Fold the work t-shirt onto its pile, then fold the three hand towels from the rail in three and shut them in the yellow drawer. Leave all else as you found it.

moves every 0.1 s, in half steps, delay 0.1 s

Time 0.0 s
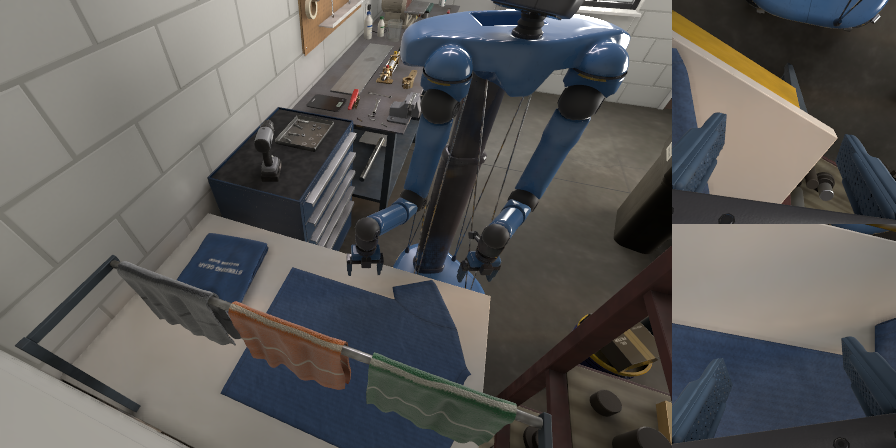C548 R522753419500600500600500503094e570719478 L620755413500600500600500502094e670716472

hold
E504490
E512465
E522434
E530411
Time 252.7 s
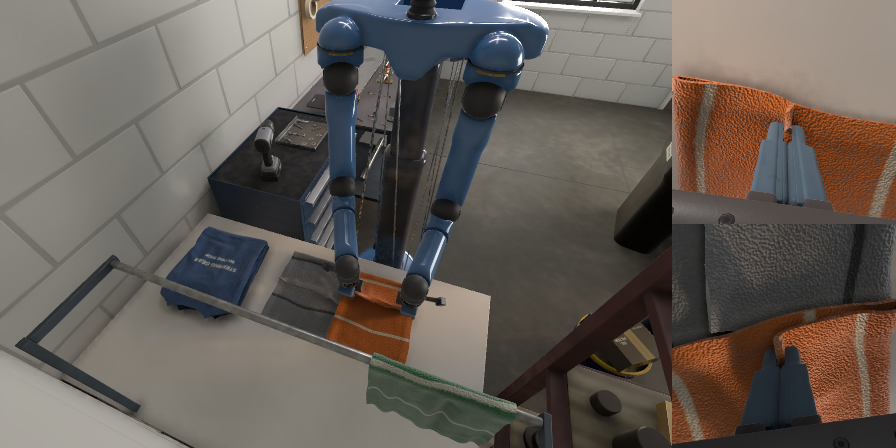C548 R510767405508598521535478591004e504698472 L559767388508598521466522409005e590702447

hold
hold
R500498500502500499500
hold
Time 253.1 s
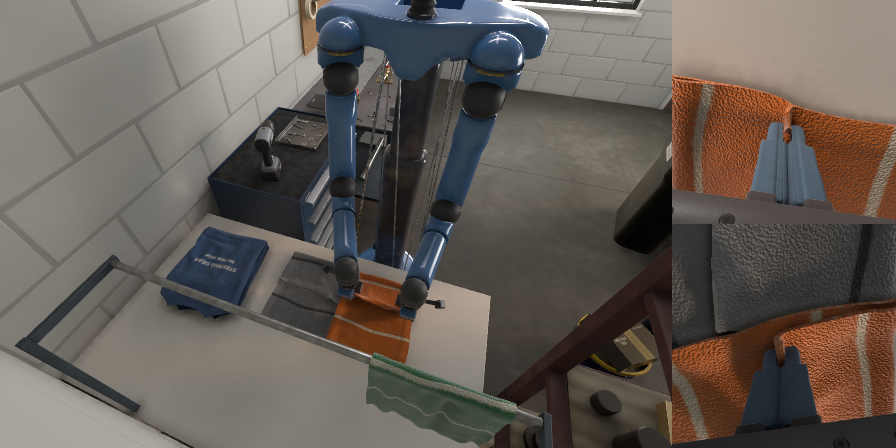C548 R510767405508598521535478591004e503698472 L559768387508597521466523409005e590702445

hold
R499502498500500500517 L497500499500500500517
R499504498 L496502497
R498502496 L497500495
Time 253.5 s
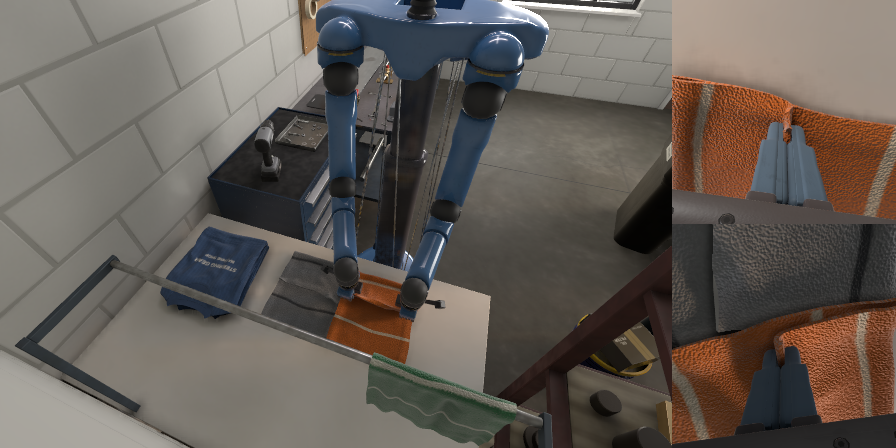C548 R510767404508597521535478591004e503698471 L559768386508597521466523409005e590702445

R497500495 L497500495
R498498492 L497500495
R497498490498500501500 L498500492498500501500
R492498479492500502500 L492498479493500504500
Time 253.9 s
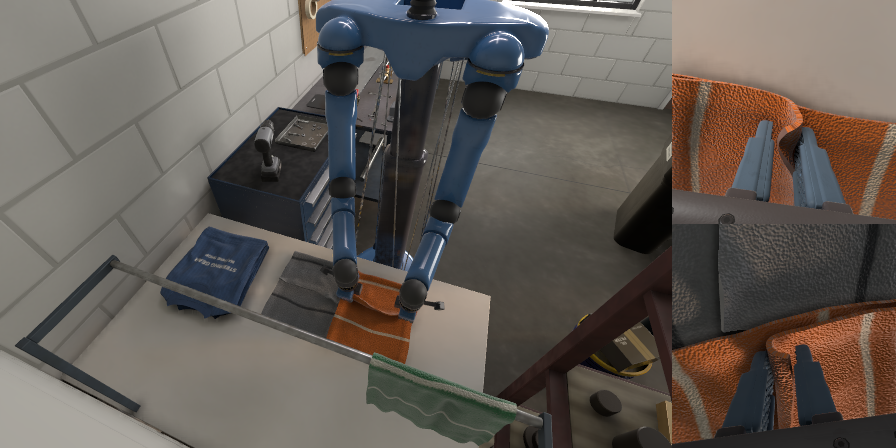C548 R509767403508597521535477591021e503697470 L558768385508597521466523409022e589701444

R489498470487500504500 L488496468487500506500
R488492466481500507500 L487490464481500507500
R488486468478500509504 L488484466478500509504
R489478474476500510500 L490478476476500510500
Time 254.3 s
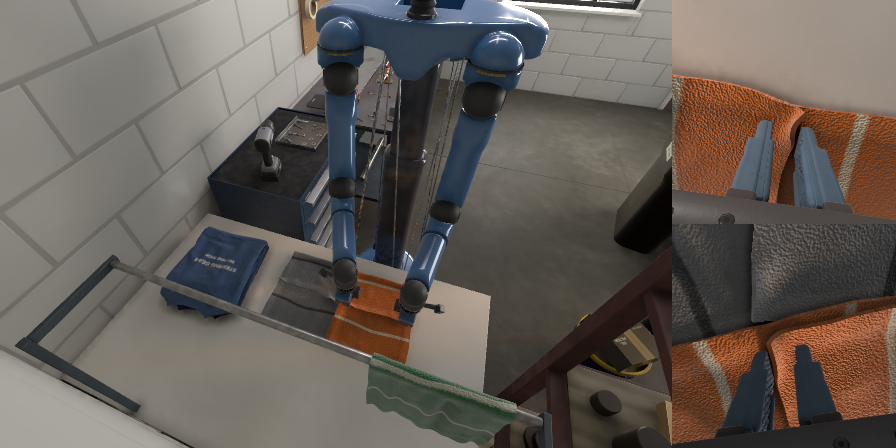C548 R507767397505599512535487593021e503697469 L556767379505599512465513407022e589701443

R493470481478500509505 L494472483476500510505
R495466489479500508500 L495468489479500508500
R497464490481500507500 L496466491483500506507
R496466493483500506500 L496464491483500506500
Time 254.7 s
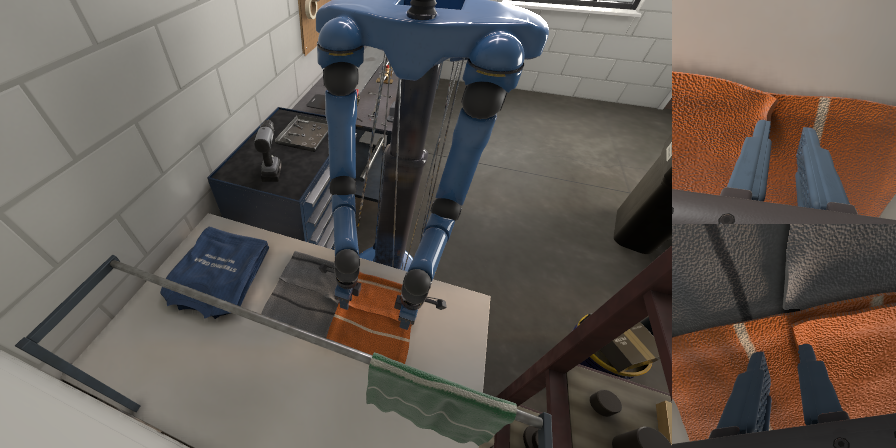C548 R505760392497600493535507593026e504700477 L554761374497600493465493407029e592703450

R497468490483500506505 L498464492483500506503
R497468490483500506500 L498464492483500506500
R496466493485500505500 L496466493485500505500
R497468495487500504500 L497468495487500504500
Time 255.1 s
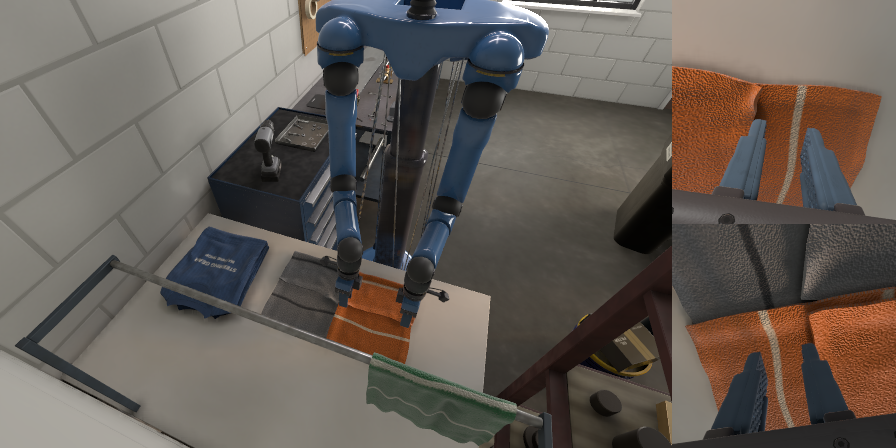C548 R505752390493598480535521591031e504702482 L554753372492598481465479409032e594705455

R497474495487500504500 L497470495487500504500
R498480496491500504500 L497476495488500504500
R498484496493500504503 L498484496493500504503
L499490498
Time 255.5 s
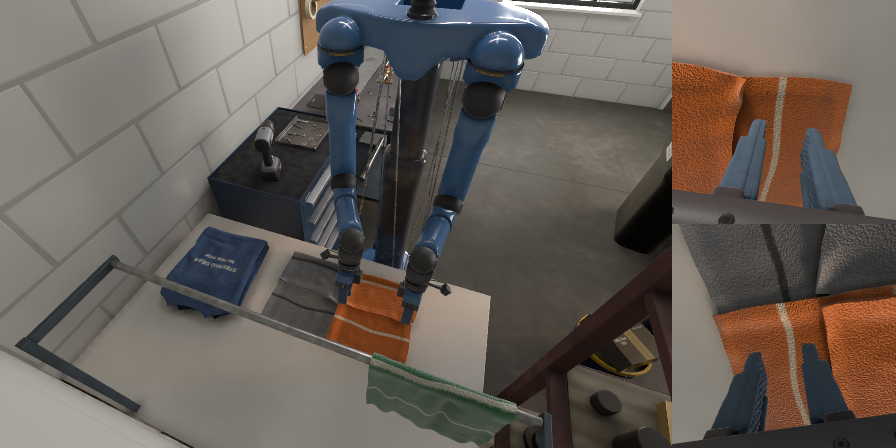C548 R504747389490595472534530589031e504703485 L553747371489595472466470411032e596705458

R502498499
hold
hold
L500500500
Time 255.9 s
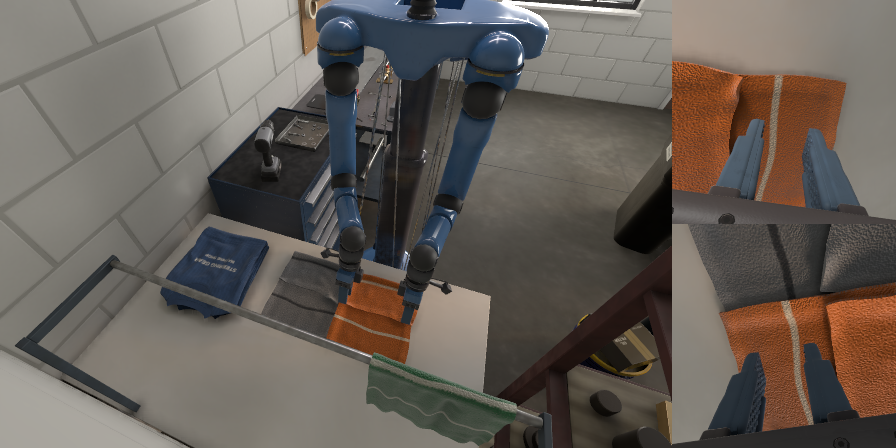C548 R504746389489595471534531589034e505703485 L553746371489595471466469411035e596705458

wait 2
R494494492494498501500 L496494491495500503500
R488488481487498500500 L488488481487502506500
R484480472479498499500 L482482473483506511500
R480474465475496499500 L479476466478508513500
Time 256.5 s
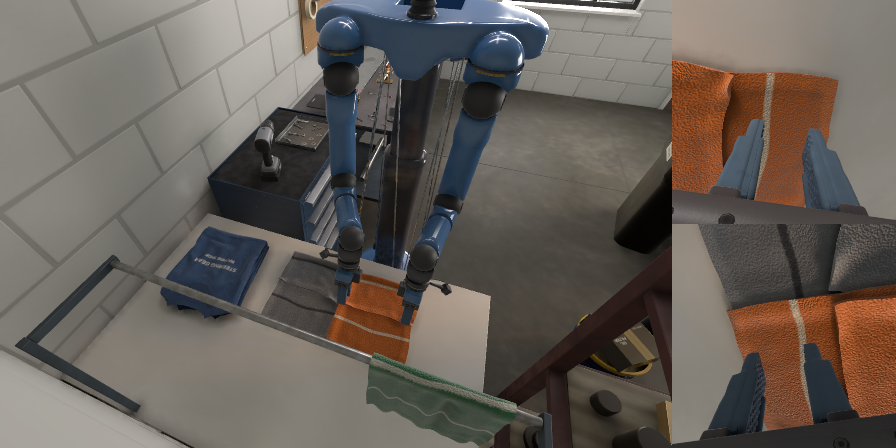C548 R503745387489594466533535588034e504703485 L552745369487593467467464413035e596705458

R478470460471496501500 L474472457474506515500
R475466454469496500500 L472470453472506516500
R472464452467496501500 L470466453470508517500
R472464453466494503503 L471464454469508518500
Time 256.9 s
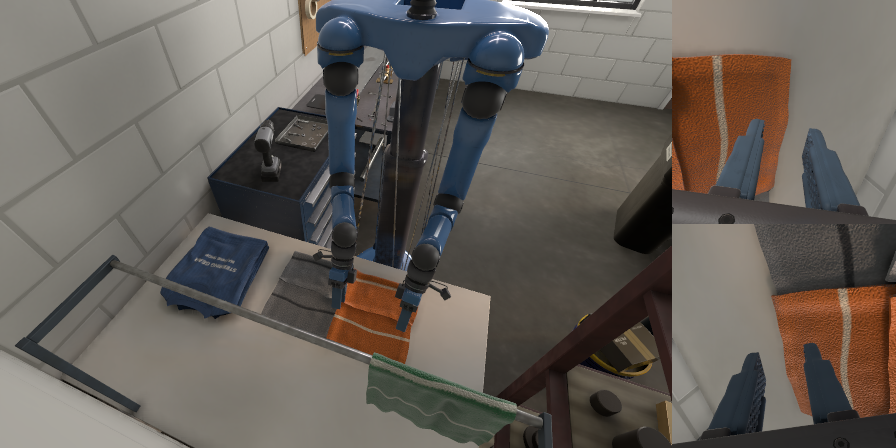C548 R497737377491583445530555578034e502704488 L545738359473582449468443425035e596706459

R473460455467494505500 L471464454468506516500
R473458455467496505500 L469462455470506515503
R473456455467496505500 L470458457470506515500
R474456457468496507500 L472458458468504516500
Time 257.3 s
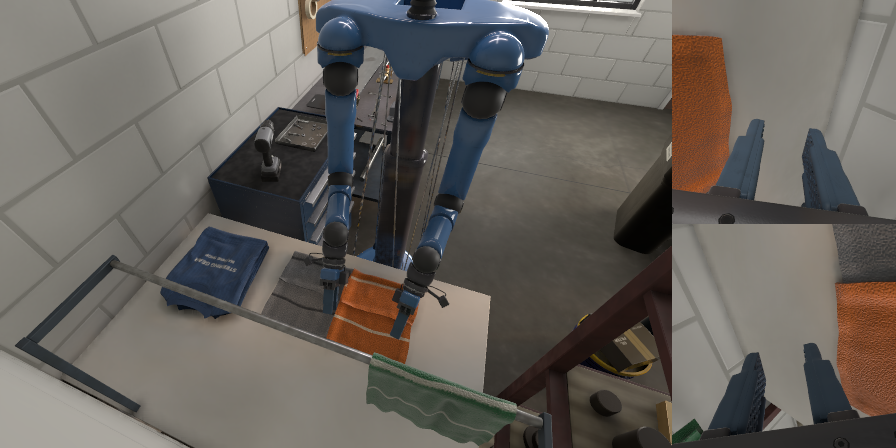C548 R492730368491568428526572565036e501704489 L539731350462566436471425440035e596705458

R473454460467498510500 L471456461468504516500
R476452461467498510500 L471454463468504516500
R478452464467498510500 L471454465467502514500
R477450467467498510500 L473454469467502514500
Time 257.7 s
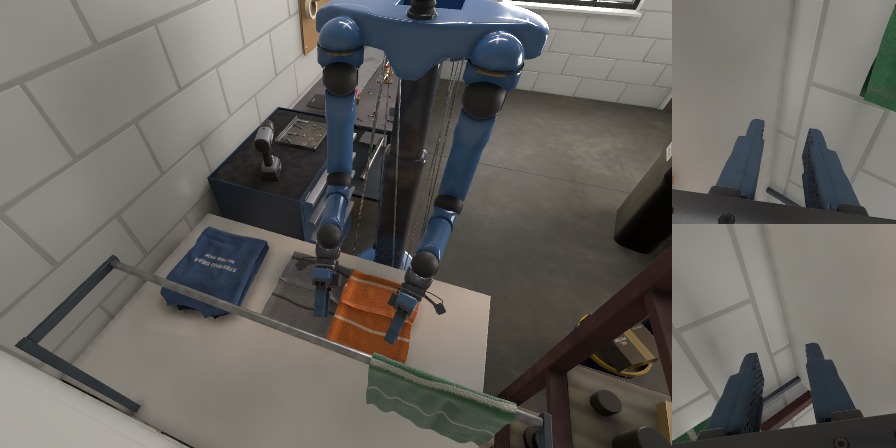C548 R486720358489548413519587545037e500704488 L533721341453544423480410461037e596705457

R477450471467498510500 L476452474468502516500
R479448475467500510500 L477450476470500515500
R479446477468500512500 L477448476470498515500
R481444476468500512500 L476448478468498516500
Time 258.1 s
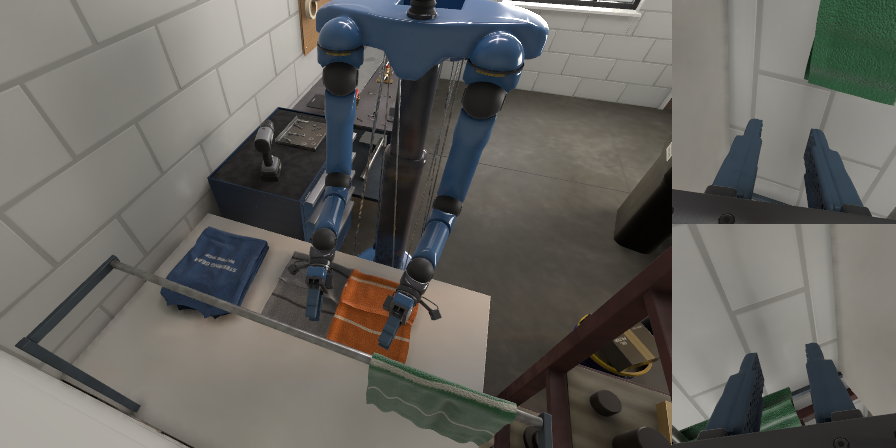C548 R481707351487521403511597519037e499704486 L527709333449516415491401487038e593704453

R479444477468502512500 L477446480468496516500
R480442478468504512500 L479444479469496513500
R481446480470504511500 L479450484472496512500
R485452483474504511500 L482454487475494512500
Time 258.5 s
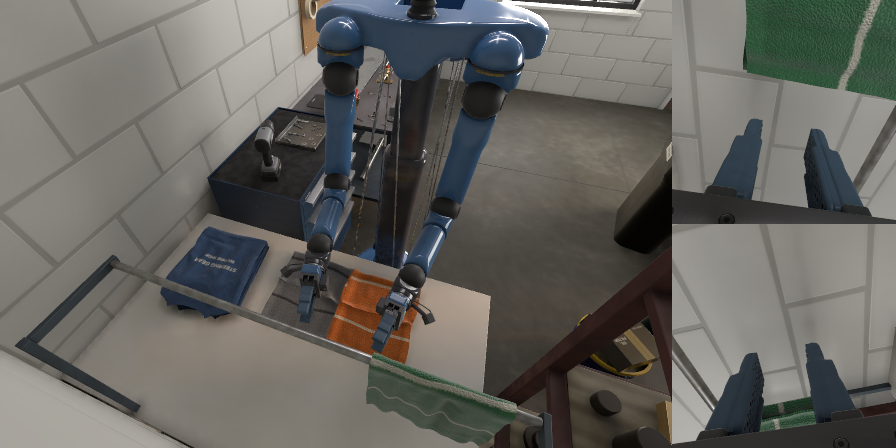C548 R477696346485498401503600498037e498703483 L522699329451492413501400508038e591703450

R484450486474504511500 L484452486476492514500
R484442486470506511500 L482446487474492515500
R484438486468506512503 L479440488472492516503
R484438486468508512500 L479438490472490516500
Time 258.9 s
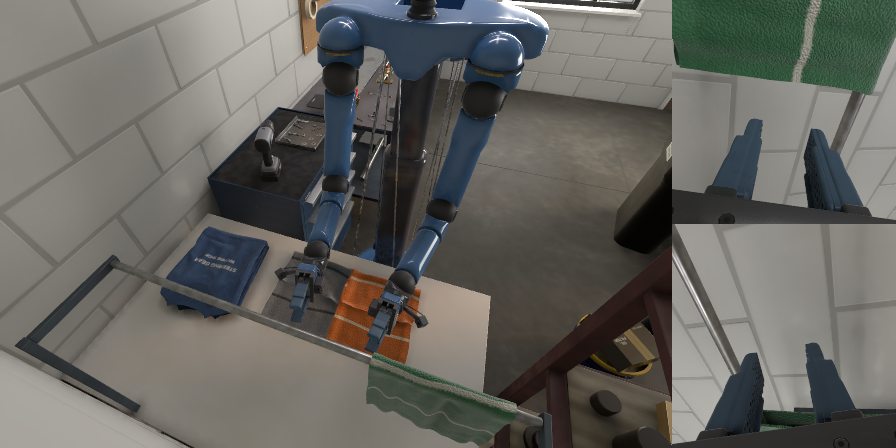C548 R473685343483476404495597476037e497700478 L518688326457471415511404528038e586700444

R486440489470508511500 L483440493472488516500
R487444493473508509500 L485446496476488514500
R489450496478508509500 L487454497479490512500
R493460499481506507500 L491462500485492510500
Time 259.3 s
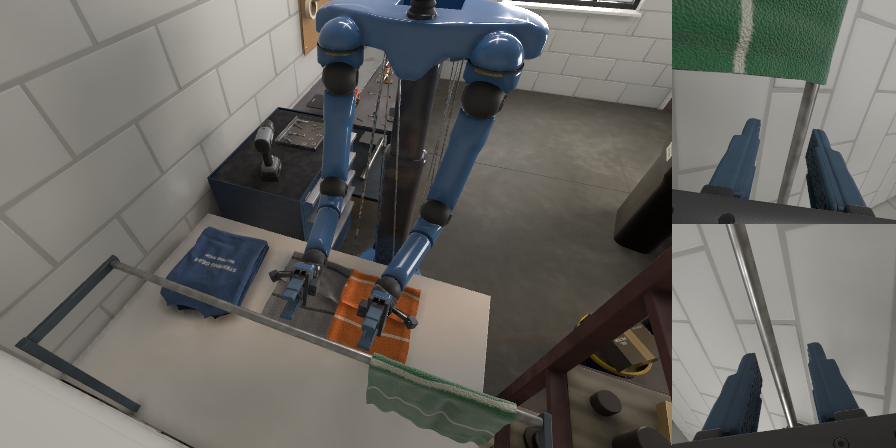C548 R470672340480453414485588456040e495697470 L514675324469449420518414547041e578696437

R496472500487504504500 L496474502490494507500
L498488501
R501496502
hold
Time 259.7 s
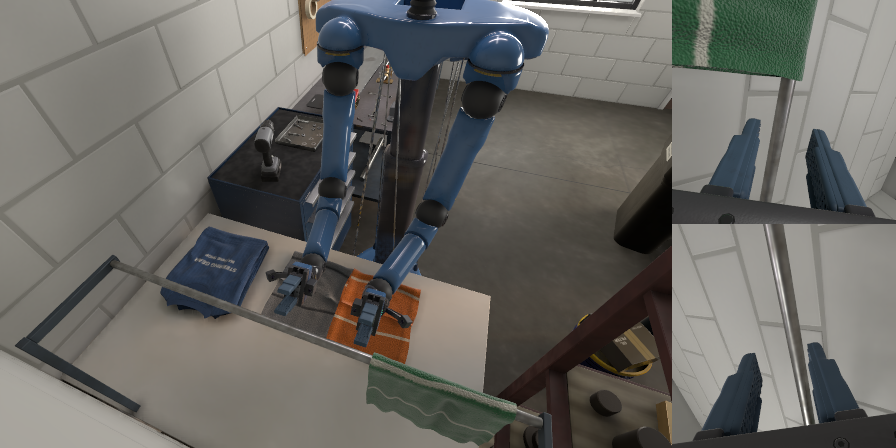C548 R469665340479444419480583448040e495695466 L513670324475441423520419555041e574693433

hold
hold
hold
B500505500
B500515500
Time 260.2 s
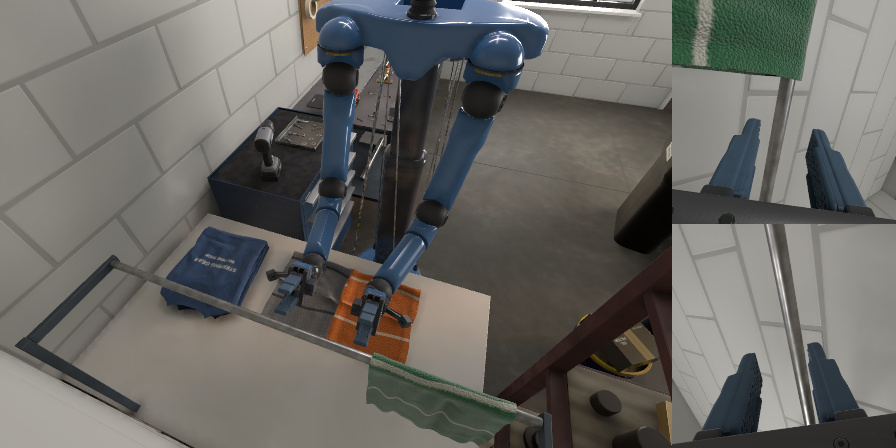C548 R469665340479444419480583448040e495695466 L513670324475441423520419555041e575693433

B500526500
B500536501
B499544501
B499551501
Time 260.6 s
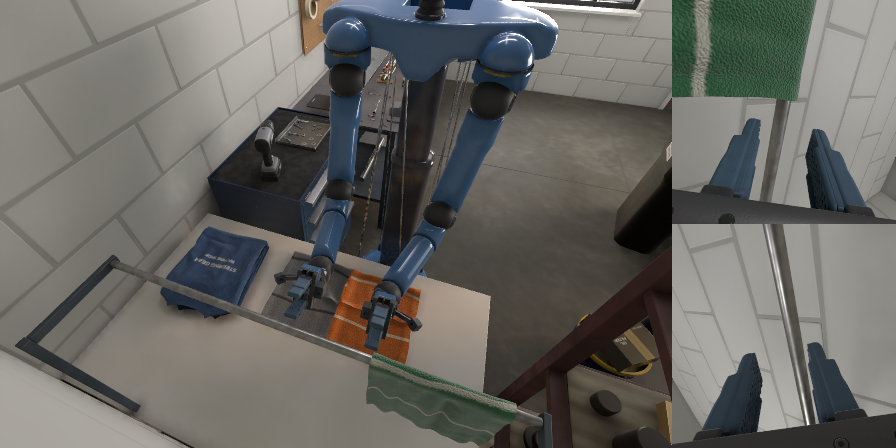C548 R480666336480444419481583448040e509695461 L524670320475441423520419555041e589693428

B499555501
L501498502 B499557501
B498556501
B499554501
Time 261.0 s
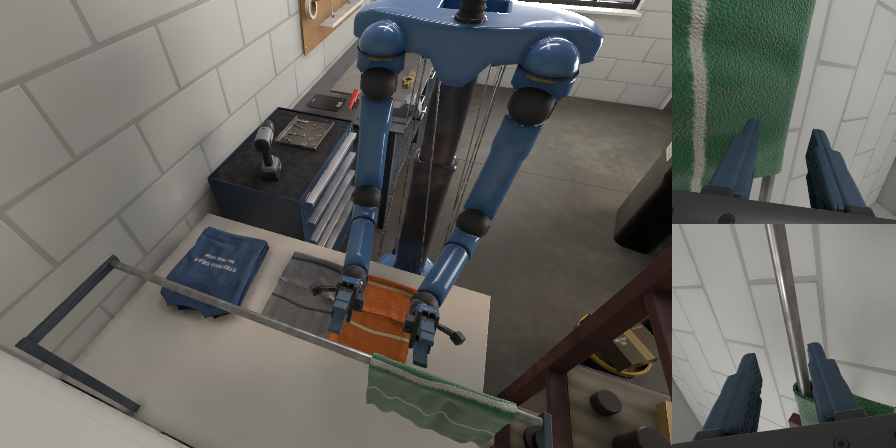C548 R502665328480444419480583448040e527695454 L546670312475441423520419555041e607693422

B499550501
B499545500
B499536500
B500526500
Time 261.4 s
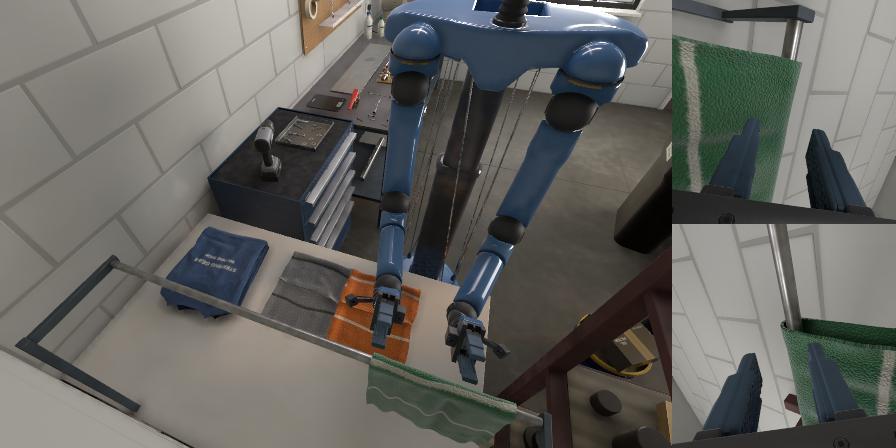C548 R524665320480445419480583448040e548695447 L568670305475441423520419555041e628693414

B500516501
R488500503499500498500
hold
R495500503
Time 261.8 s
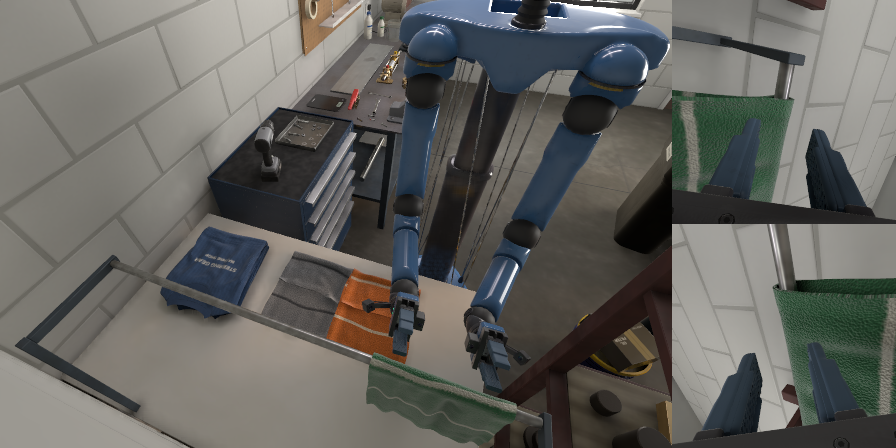C548 R532665317480444419481583448040e556695444 L576670302475441423520419555041e636693412

hold
hold
hold
hold
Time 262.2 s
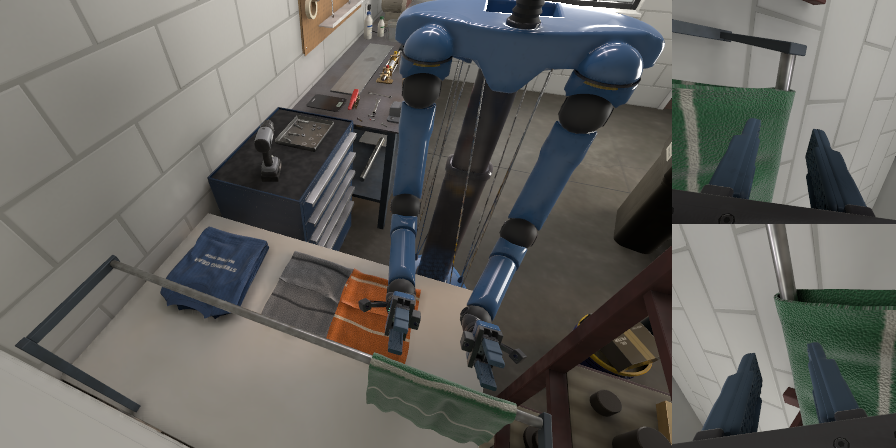C548 R531666318480444419481583448040e556695444 L574670302475441423520419555041e636693412

hold
hold
hold
R500502500 L500502500
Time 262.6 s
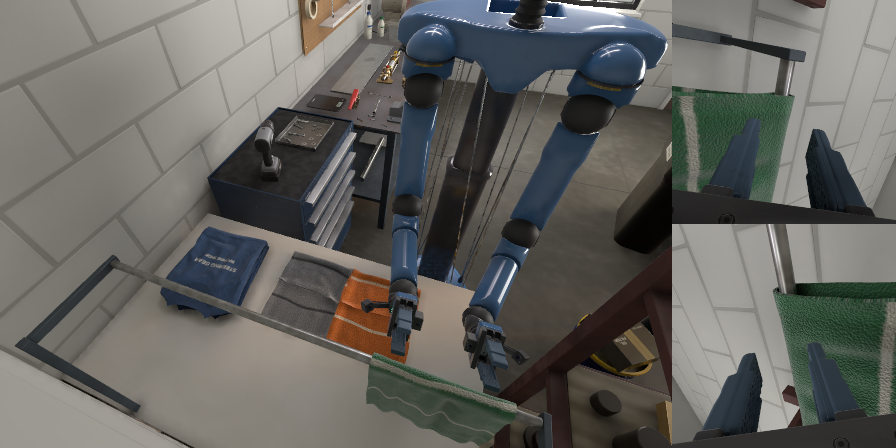C548 R531665317480444419481583448040e556695444 L575670302475441423520419555041e636693412

R502510499e500512500 L502510499e500512500
R503522501e500526500 L503522501e500526500
R500534500e501536502 L500534500e501536502
R500542500e500540500 L498542501e500540500
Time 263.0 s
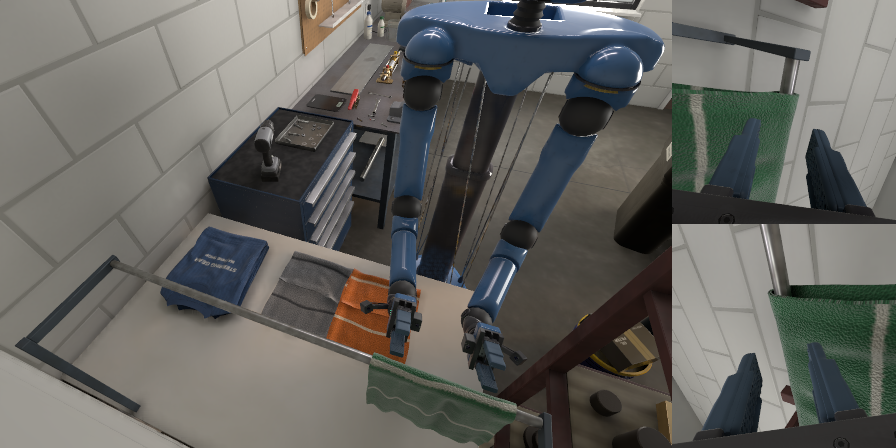C548 R531669318480444419481583448040e556699444 L575674302475441423520419555041e636697412

R498550501e500542500 L498550501e499540498
R498548501e500540500 L500548500e499540498
R500542500e500540500 L500542500e500540500
R503538501e500540500 L503540501e500540500
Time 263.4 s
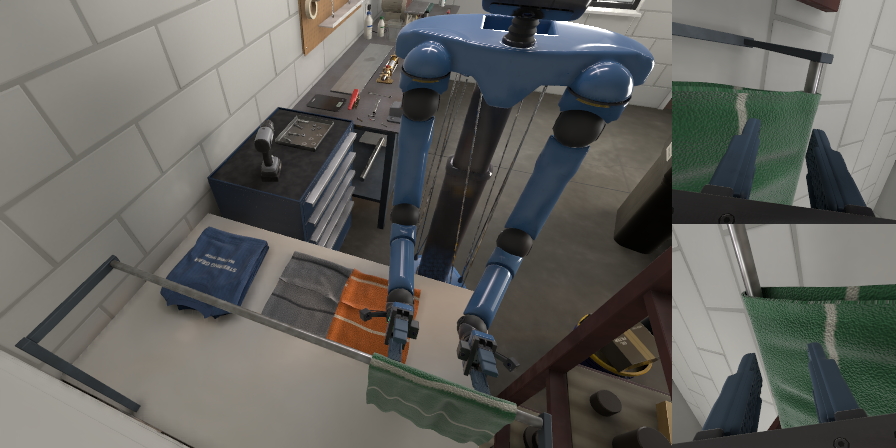C548 R531679318480444419481583448040e556706444 L575683302475441423520419555041e636704411

R503538501e500540500 L501540502e500540500
R500540500e500540500 L500540500e500540500
R498538501e500540500 L500538500e500540500
R498538501e500540500 L500538500e500540500
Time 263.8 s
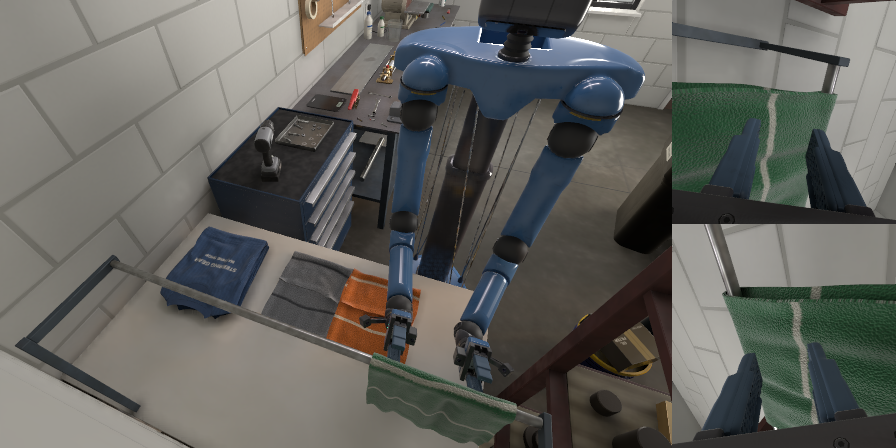C548 R531689317480444419481583448040e556717444 L575693302475441423520419555041e636715411

R500540500e500540500 L500540500e500540500
R502538499e500540500 L500538500e500542500
R501540502e500542500 L500538500e500542500
R501540502e500542500 L501540502e500542500
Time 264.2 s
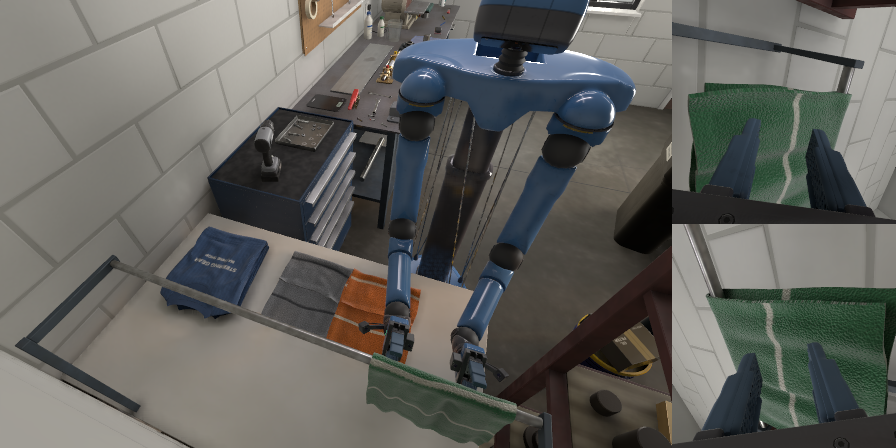C548 R531698317480444419481583448040e556726444 L575702302475441423520419555041e636724411

R500538500e500540500 L501540502e500542500
R500538500e500540500 L500540500e500540500
R500540500e500540500 L500540500e500540500
R500538500e500540500 L500538500e500540500
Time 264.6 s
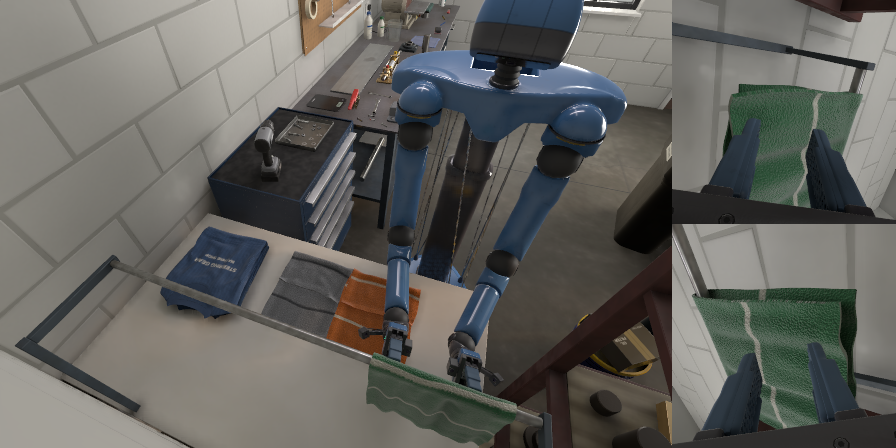C548 R531706317480444419481583448040e556733444 L575710302475441423520419555041e636731411

R500530500e500540500 L500530500e501542502
R501520502e501534502 L500520500e501536502
R501510502 L501510502
hold
